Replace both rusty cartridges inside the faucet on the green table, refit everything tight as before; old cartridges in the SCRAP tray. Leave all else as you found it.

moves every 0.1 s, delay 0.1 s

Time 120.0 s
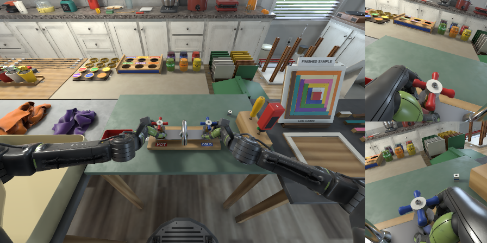C548 R525622349435567537550500587024t515518624i516573625m506543573r490540566l479539559e610596271 L476622347565567536549500413026t517482625i515425625m506456573r490460566l479461560e386577286 E500548

R517498504i500502500 L498500481t498500500
R518498505t500508500i498506501 L498500481t497504500i501508500
R520498509t499513500 L502500479t496505500i501511500
R523498506t500518499 L499500479i501515500e494499493
R525499500t501524499i500501500 L494500482t499502500i502519499e490495489
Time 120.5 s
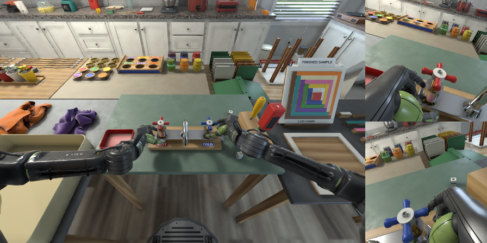C548 R532621352435567536548500588042t514502625i515574626m506543574r490540566l479539559e615591270 L475621339564567537550501413030t516480624i514414625m506456574r490460566l479461560e385579283 E500548

R518500499t502526498 L495500489i503518499
R506499500t503517498 Li501505499
Rt501498500 Li499496500
Rt500492501 Li499493501
Rt500490501
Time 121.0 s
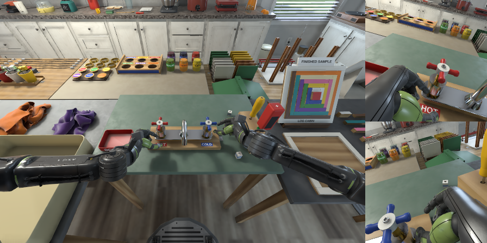C548 R537622351435567537549500587017t516527623i515575626m506543574r490540566l479539559e618588266 L473622335565567536549500413024t515482624i515429625m506456574r490460566l479461560e381578280 E500548

hold
R501499499 Li500499500
L500499498
hold
hold
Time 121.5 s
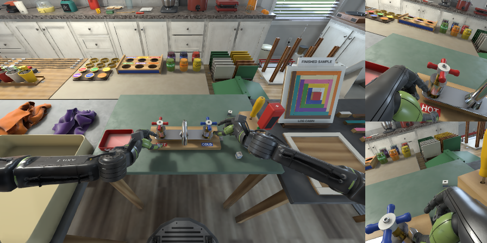C548 R537621351435567537549500587025t516519624i515575626m506543574r490540566l479539559e618588267 L473622335565567536549500413026t515482624i515425625m506456574r490460566l479461560e381578280 E500548

hold
R487500478 L487499522
R475500460500500499500 L478498542500499500500
R472499472e489515504 L489497537e502491508
R476499493e485513513 L505498522e509498515
R485499506 L513499509e510503513
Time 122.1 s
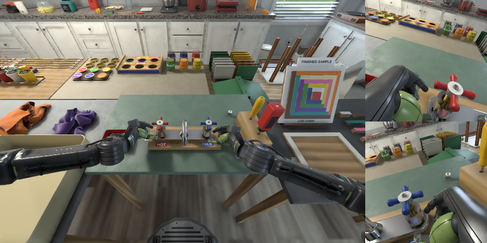C548 R529622341436567537549499587025t516519624i515575626m506543574r490540566l479539559e616592266 L468622348565567537549500413026t515482624i515425625m506456574r490460566l479461560e380575281 E500548

R489500509 L514499502e509505510
R488501510i503491500 L514501503t508494501e511506511
R488501510i503489500 L513501503t508491501
R497500515i503487499 L513500493t508489500
R508499520t499500500i502487499 L512499480t506488499
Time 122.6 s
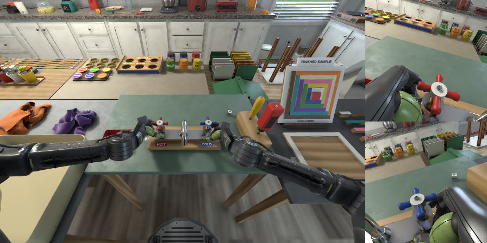C548 R524622346436567538550499586029t516519624i514582626m506543574r490540566l479539559e610596271 L474622349565567536549500413033t514488625i515425625m506456574r490460566l479461560e385576286 E500548

R514498513 L505498478t503492499
R517498504t500504500i499502500 L497499482t498500500
R518499505500501500500t500510500i499505501 L498500482t496504500i500510499
R519499509t499514500 L502500480i500513499e497501496
R523499506t499519499 L498500480t498503500i501516499e493497493
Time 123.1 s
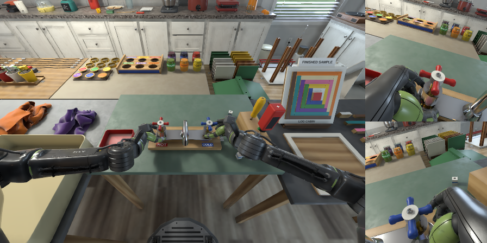C548 R530622351435567536549500587038t516505625i516572625m506543574r490540566l479539559e614593270 L476622341564567538550501414029t517479624i514414625m506456575r490460566l479461560e385579284 E500548

R524499497t499525499 L491500487i502519499
R506499478t500528498 L483499513i503515499
R482499462t501514498e499507492 L477499537i501501500
R473500473t501497500e491513503 L488499536i500495501
R475499494t501491501 L504498522i499493501
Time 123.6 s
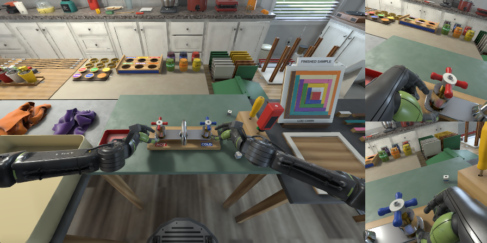C548 R532622343436567537549500587016t514528623i515575626m506543574r490540566l479539559e616591265 L468622344564567537550500413022t515482624i516432624m506456574r490460566l479461560e379575280 E500548

R485499506 L513499507
R489499509t500495501 L515499501
R489500510i503490500 L515501502t509494501
R489500510i503487499 L514501504t510492501
R497500516i503486499 L514500493t509489500e510506509
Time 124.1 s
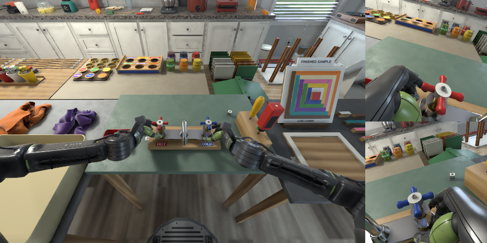C548 R525621345436567538551499586030t515518624i514584626m506543574r490540566l479539559e611595271 L473622349565567536549500413033t510489624i515425625m506456574r490460566l479461560e383576285 E500548

R508500521i502486499 L512499480t507488500e506505505
R514498513 L505498477t503491499
R517498504i499502500 L498499481t498500500
R518498505t500509499i499506500 L498500481t496503500i500509500
R519498509t499514499i499506501 L502500479t496505500i500512499
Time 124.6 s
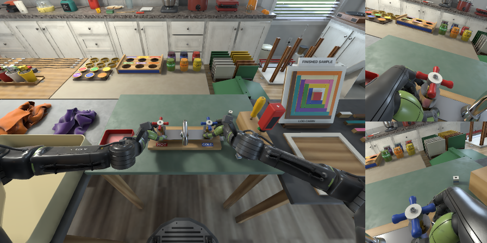C548 R529622350435567536549500587033t516508625i516569625m506543574r490540566l479539559e613593271 L476621343564567537550500413026t519477624i515416626m506456575r490460566l479461560e386578285 E500548

R523498506t499519499 L499500480i501515499
R524498497t501524499 L492501486i502518499
R505499480t503527498e508496489 L485500512i503515499
R481500467t503512499e498508495 L481499535i501503500e493485497
R476500475t501497501 L488498532i500496500e500489505
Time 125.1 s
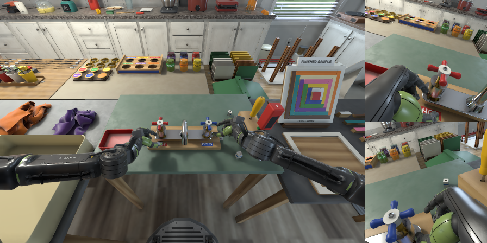C548 R535621348435567537549500587020t515524624i515576626m506543574r490540566l479539559e617589267 L471622339564567537550500413023t515482624i515430625m506456574r490460566l479461560e380577280 E500548

R482499492t500491502 L500498517i499494501
R489499503t499492501 L510499504
R491499508 L514499500t502497500
R490500510i502494500 L515500501t504496501i500499500
R490500510t500499500i502492500 L512500503t505495501
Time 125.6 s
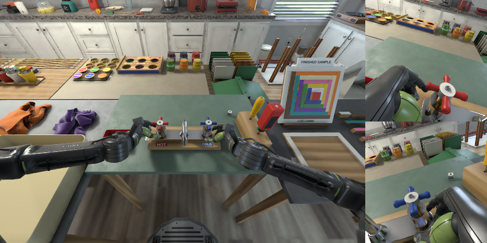C548 R527622344436567538551499586028t515519625i514581626m506543574r490540566l479539559e612595269 L471622348565567536549500413029t512485624i515425626m506456574r490460566l479461560e383575284 E500548

R497499513i502491499 L511499495t505493500
R505498515i501491499 L509499485t505492500
R512498509 L503499482t504494499
R516498501i499501500 L495499484t500500499e493498493
R519499502t499507499i499503500 L494500482t498502500i500506500e492497492
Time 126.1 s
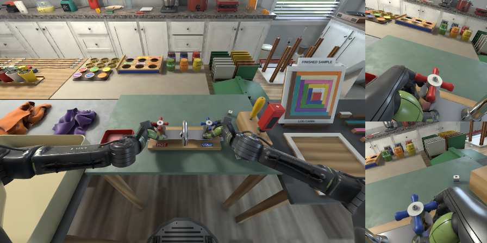C548 R527622350435567536549500587030t516513625i516572625m506543574r490540566l479539559e612594271 L476622344564567537550500413026t517479625i515420626m506456574r490460566l479461560e386578285 E500548

R521499505t499510499 L497500480i500508499
R520499503t499513499 L497499483i500510499
R517499500t500516499 L495500488t499501500i501510499
R510499500t502514499 L496500494i501507499
Rt501503500 Li501500500
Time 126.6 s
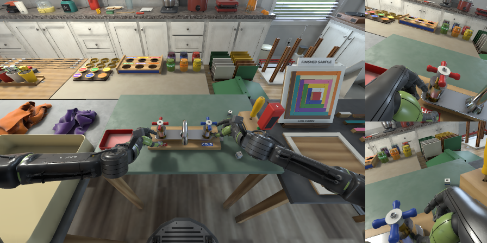C548 R536622351436567537549500587025t514519624i515575625m506543574r490540566l479539559e617590267 L473622337564567537550500413025t515481625i515427625m506456574r490460566l479461560e381577281 E500548

Rt500497500 Li500497501
Rt500495501
R500499498t500496500
Li500499500
Rt500499500
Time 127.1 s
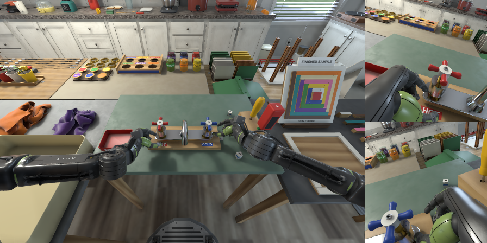C548 R537622350436567537549500587024t515520624i515575625m506543574r490540566l479539559e617589266 L472622336564567537550500413026t515482624i515425626m506456574r490460566l479461560e381577280 E500548

L500499500
hold
hold
hold
R488499482e499503499 L492499517
R477499467 L485499533
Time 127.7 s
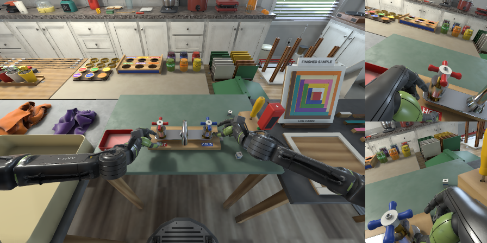C548 R537622350436567537549500587025t515519624i515575625m506543574r490540566l479539559e617589266 L472622337564567537550500413026t515482624i515425626m506456574r490460566l479461560e381577280 E500548

R477498476 L491499529
R482499493 L502498516
R489499504 L510499505e507501510
R491499509500499501500 L513499500e509502511
R489500510i502495501 L514500502t505497500
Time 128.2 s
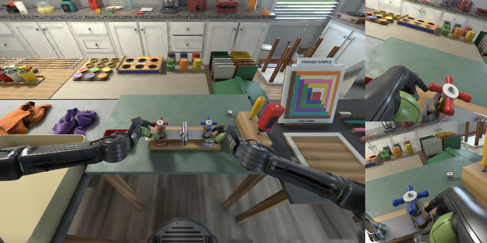C548 R528621343436567538551500586027t515519624i513579625m506543574r490540566l479539559e613594268 L470622348565567536549500413029t511484624i515425626m506456574r490460566l479461560e382575283 E500548

R489500510 L513500503t505496500
R496500512i502492500 L511500495t505494500
R505499514i502491500 L509499485t504493500
R512498508 L502498482
R516498501i500501500 L495499484t499500500
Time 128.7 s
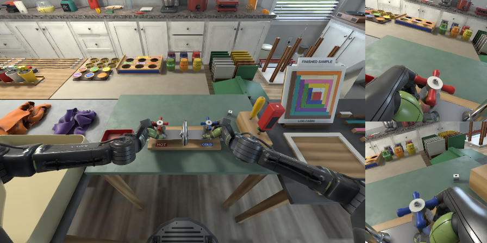C548 R526622349435567537550500587027t515517624i515574626m506543574r490540566l479539559e611595271 L477622345564567537550500413026t517481624i515423626m506456574r490460566l479461560e386578286 E500548

R519498502 L495500482t498502500i500507499
R520499505t499509500i499503500e511487494 L497500480i500509499e493499493
R520499503t500512500 L496500483500501500500i501512499
R515499498t501515499 L494499491i501512499
R497500482t502511499 L488499512i501509499
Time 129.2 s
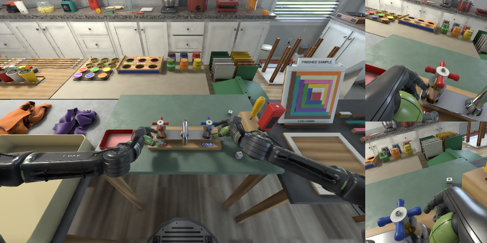C548 R535622350435567537549500587030t513514625i515575626m506543574r490540566l479539559e617590268 L473622338564567537550501413027t515481624i514422625m506456574r490460566l479461560e382577282 E500548

R481499470t501501500 L483499531i500501500
R477498477t500496500 L490499528i500497501
R482499492 L502498516i500495501e506497510
R489500504 L510498506e509500512
R492499509t500498500 L513499501e508503510
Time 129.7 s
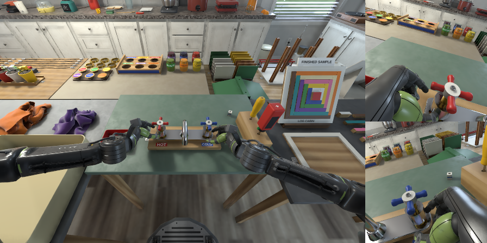C548 R529622342436567538550500586026t515520624i514578626m506543574r490540566l479539559e614594266 L469622348565567537549500413027t513483624i515426625m506456574r490460566l479461560e382575282 E500548

R490500509i501493499 L514500501t504497500
R490500509i502492499 L513500502t505495500
R497500512i502490499 L511499494
R506499514i501491499e503492505 L509499485t504493500
R513498508 L502499482t501496500
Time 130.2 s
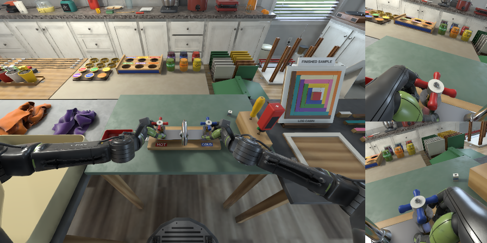C548 R525622347436567537550500587026t515518624i515576625m506543574r490540566l479539559e610596270 L476622347564567537549500413027t515483624i515425625m506456574r490460566l479461560e385577286 E500548

R516499500t500502500i499501500 L495499484t499500500
R518499501t500506500i500503501 L495500482t498502500i500507499
R519499505t500509500 L498500481i500509499
R519499504t501510500 L497500484i501510499
R515500501t503512499 L495500489i502510500
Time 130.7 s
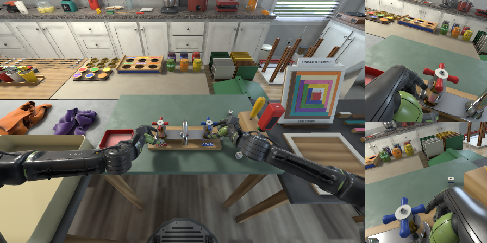C548 R533622350435567536549500587032t513511625i515574625m506543574r490540566l479539559e616591269 L474622339564567538550501413028t515481624i514420625m506456574r490460566l479461560e383578283 E500548

R508500499 L496500494
Rt501500500 Li500499500
Rt500497500 L499499498i500496500
Rt499496501
hold
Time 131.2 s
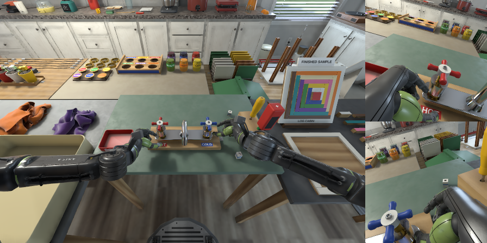C548 R537622350435567537549500587023t515521624i516575625m506543574r490540566l479539559e617589266 L472622336565567537549500413025t515482624i515427625m506456574r490460566l479461560e381578280 E500548

hold
hold
R500499500
hold
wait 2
R487499482 L491499519e497490502
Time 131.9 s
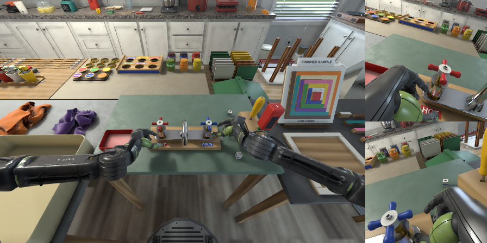C548 R537622350435567537550500587025t515519625i516575625m506543574r490540566l479539559e617589266 L472622336564567537549500413026t515482624i516425625m506456574r490460566l479461560e381578280 E500548

R476499468 L484499536500500499500e497486503
R477499476 L490498530
R483498493 L502498516
R489499504i499500500 L510498506
R491499508 L513498501
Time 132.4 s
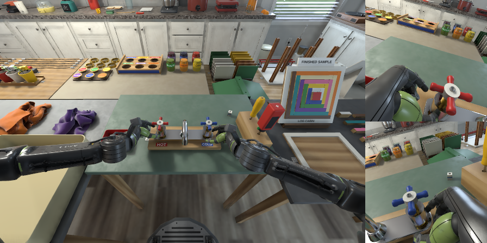C548 R528621342436567538550500586028t515519625i514580626m506543574r490540566l479539559e614594267 L470622348565567536549500413029t512485624i516425625m506456574r490460566l479461560e381574282 E500548

R490500509i501493500 L513500502t503495500
R490500509i501492500 L511500502t503494500
R497500512i502491499e498497508 L510499494t503492500
R506499513i501491499 L508498485t502492500
R513498508i501496499 L502498482t501495500
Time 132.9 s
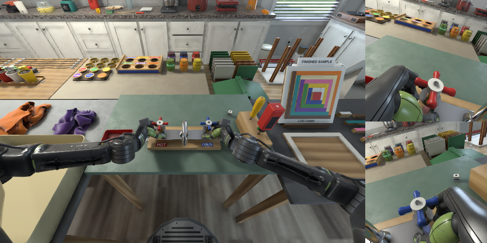C548 R526622348435567537550500587025t515518625i515574625m506543574r490540566l479539559e610596271 L476622347565567537549500413026t516481624i516425625m506456574r490460566l479461560e385577286 E500548

R516498501t500502499i499501500 L495499484t499501500
R518499502t500506499i499503501 L495500483i500506500e493497493
R519499505t500509499 L498500482t499503500i500508500
R518499504t502511499i500502500 L498500484i500509500
R516498500t503512499 L494498488i501510500
